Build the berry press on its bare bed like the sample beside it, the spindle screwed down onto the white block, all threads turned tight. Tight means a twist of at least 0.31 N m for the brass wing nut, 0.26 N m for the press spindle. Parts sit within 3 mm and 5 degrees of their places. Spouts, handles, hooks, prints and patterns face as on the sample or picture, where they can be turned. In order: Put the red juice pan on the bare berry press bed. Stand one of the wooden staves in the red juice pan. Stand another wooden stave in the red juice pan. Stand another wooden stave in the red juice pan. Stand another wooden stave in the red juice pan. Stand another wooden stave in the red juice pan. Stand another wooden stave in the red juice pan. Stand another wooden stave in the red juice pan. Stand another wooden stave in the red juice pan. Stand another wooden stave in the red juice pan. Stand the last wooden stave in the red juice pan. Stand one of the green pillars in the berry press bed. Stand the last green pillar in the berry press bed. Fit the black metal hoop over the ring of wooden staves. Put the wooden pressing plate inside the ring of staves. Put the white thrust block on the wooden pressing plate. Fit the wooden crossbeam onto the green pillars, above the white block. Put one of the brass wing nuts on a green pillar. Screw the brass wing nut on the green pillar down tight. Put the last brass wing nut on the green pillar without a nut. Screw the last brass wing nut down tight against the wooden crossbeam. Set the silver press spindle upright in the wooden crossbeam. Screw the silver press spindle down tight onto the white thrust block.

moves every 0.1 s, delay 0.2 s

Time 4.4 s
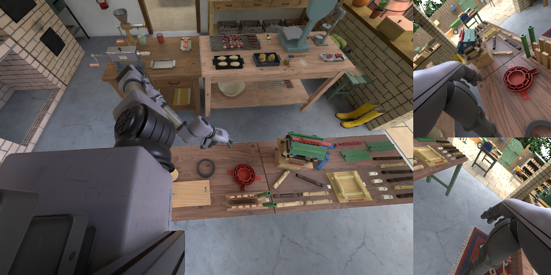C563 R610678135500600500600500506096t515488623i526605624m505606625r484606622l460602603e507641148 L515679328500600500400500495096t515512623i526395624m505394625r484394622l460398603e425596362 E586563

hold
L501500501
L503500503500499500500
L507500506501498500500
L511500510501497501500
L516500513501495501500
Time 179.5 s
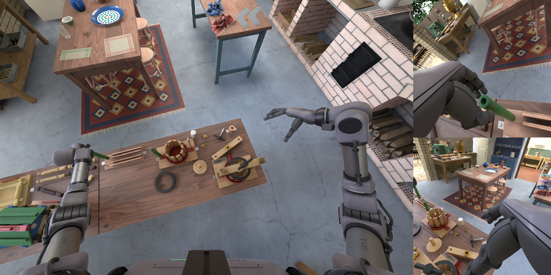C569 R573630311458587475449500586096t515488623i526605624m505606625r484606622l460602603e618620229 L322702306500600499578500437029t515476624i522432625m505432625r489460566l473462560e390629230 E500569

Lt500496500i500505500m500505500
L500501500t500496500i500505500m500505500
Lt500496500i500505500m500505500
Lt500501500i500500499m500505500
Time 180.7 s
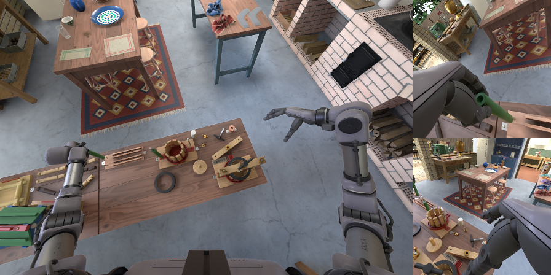C569 R573630311458587475449500586096t515488623i526605624m505606625r484606622l460602603e618620229 L322689306499600500578501438014t514469624i522439626m505442625r489460562l473462556e383625221 E500569

L500496500l500500498
Lr500499497l500499498
hold
Lr500499498l500499498
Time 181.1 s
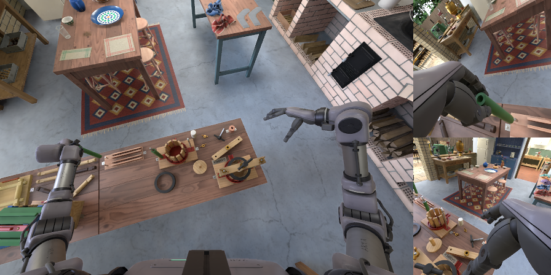C569 R573630311458587475449500586096t515488623i526605624m505606625r484606622l460602603e618620229 L322685306499600499578500438014t514469624i522439626m505442625r488459558l473462554e381623219 E500569

B501492500
B503479500
Ll500499499 B504464501
B506452501
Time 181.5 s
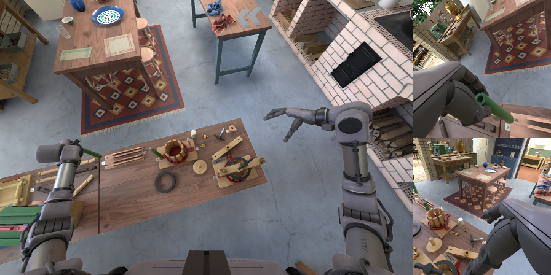C569 R574630312458587475449500586096t515488623i526605624m505606625r484606622l460602603e621620230 L324685306499600500578500437014t514469624i522439626m505442625r488458556l472461552e385623220 E500569

B507445502
B507442502
B507444501
B506449501
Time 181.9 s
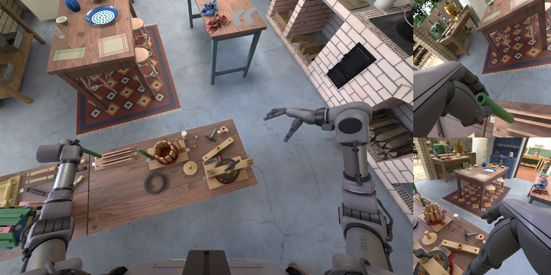C569 R582630311458587475449500586096t515488623i526605624m505606625r484606622l460602603e631621230 L332685305500600500578500438014t514469624i522439626m505442625r488458556l472460551e394624219 E500569

B505459501
B503472501
B502486501
hold
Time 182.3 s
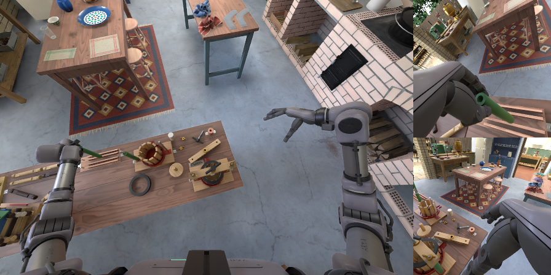C569 R578631311458587475449500586096t515488623i526605624m505606625r484606622l460602603e623622229 L327687306500600500578500437014t514469624i522439626m505442625r488458556l472460551e387625219 E500569

hold
hold
hold
hold
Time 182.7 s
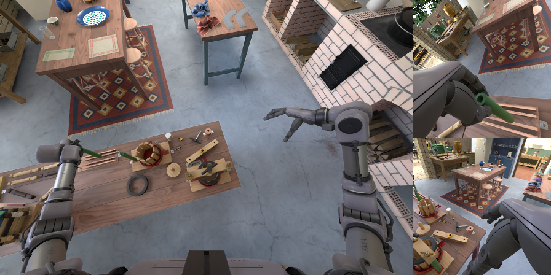C569 R574632309458587474448500586096t515488623i526605624m505606625r484606622l460602603e620623227 L324687302499600500578500438014t514469624i522439626m505442625r488458556l472460551e384626216 E500569

hold
L508496502500502500500
L518491505500505500500
L528486508500509500500
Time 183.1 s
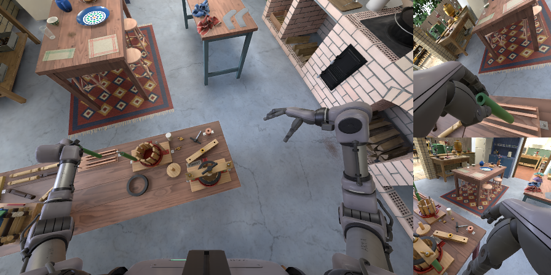C569 R575632309458587474448500586096t515488623i526605624m505606625r484606622l460602603e620623227 L325687303500600500578500438014t514469624i522439626m505442625r488458556l472460551e384626216 E500569

L538481511500513500500
L546477514500517500500t507461481i498524489
L550475515500518499500
L552474515499519499500
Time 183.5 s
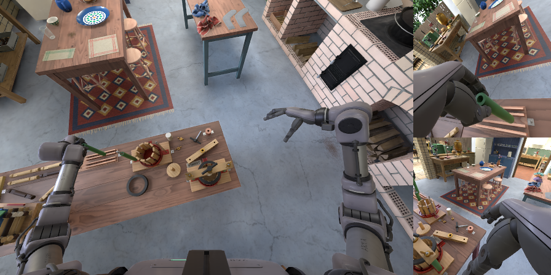C569 R575632309458587474448500586096t515488623i526605624m505606625r484606622l460602603e620623227 L339680307499600500568501426014t514469624i522439626m505442625r488458556l472460551e382625210 E500569

L552474514499519499500
L553474513500519499500
L554473512500519499500
L555472509500519499500
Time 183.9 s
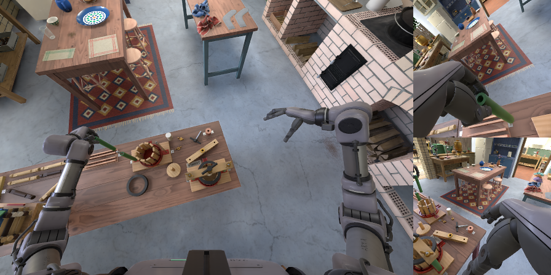C569 R575632309458587474448500586096t515488623i526605624m505606625r484606622l460602603e620623227 L361669313499600500545500411014t515470624i522439626m505442625r488458556l472460551e383626210 E500569

L555473506500519499500
L555474502500519499500
L556473500500520499500
L555473498500519500500
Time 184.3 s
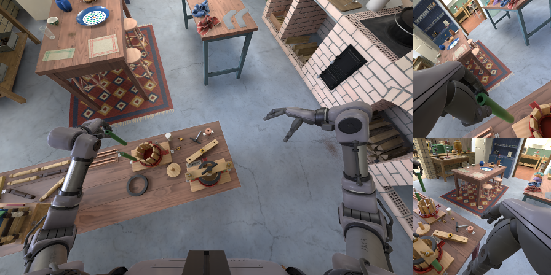C569 R575632309458587474448500586096t515488623i526605624m505606625r484606622l460602603e620623227 L385658316499600500518500402014t515470624i522439626m505442625r488458556l472460551e388630213 E500569

L555473497500519500500
L554474496499519499500
L552475496499519499500
L547479497500516499500
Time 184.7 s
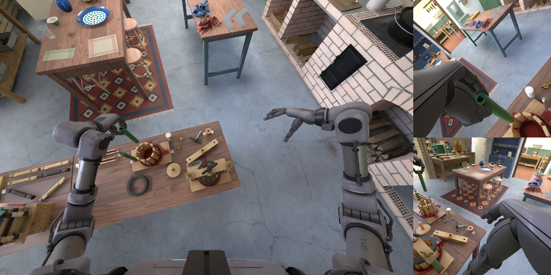C569 R575632309458587474448500586096t515488623i526605624m505606625r484606622l460602603e620623227 L409646315499600501490501400014t515470624i522439626m505443625r488458556l472460551e399638221 E500569

L538486497500513500500
L527498498499509500500
L517510499499506500500
L508516500500504499500
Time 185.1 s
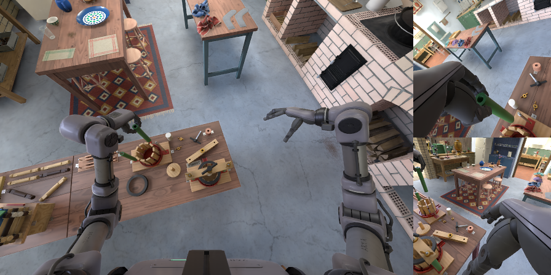C569 R575632309458587474448500586096t515488623i526605624m505606625r484606622l460602603e620623227 L427639313499600501469500405014t515470624i522439626m505443625r488458556l472460551e417644230 E500569

L502515500
L499509500
hold
L500500500
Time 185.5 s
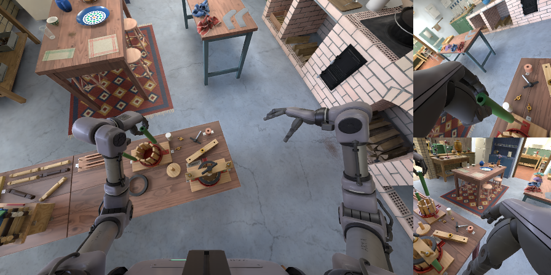C569 R575632309458587474448500586096t515488623i526605624m505606625r484606622l460602603e620623227 L430645313500600500464500407014t515470624i522439626m505443625r488458556l472460551e419646227 E500569

hold
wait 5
L500500500500499500500
L499501501501496498500
L499502501502496497500
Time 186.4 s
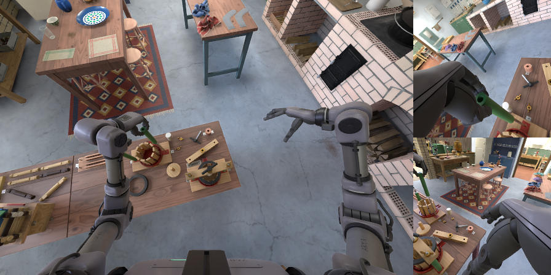C569 R575632309458587474448500586096t515488623i526605624m505606625r484606622l460602603e620623227 L430646313500600500465500406014t515470624i522439626m505443625r488458556l472460551e420646227 E500569

L499502500501498499500
L500503500
L500504500
L499505500
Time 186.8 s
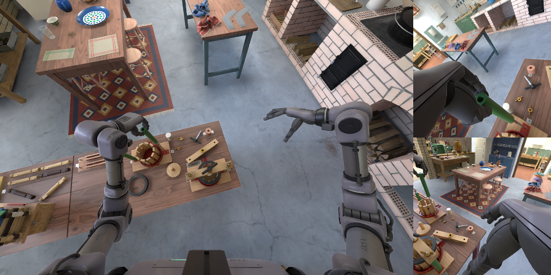C569 R575632309458587474448500586096t515488623i526605624m505606625r484606622l460602603e620623227 L430647313502600502469502405014t515470624i522439626m505443625r488458556l472460551e419647225 E500569

L500505500
L500505500
L500503500
hold
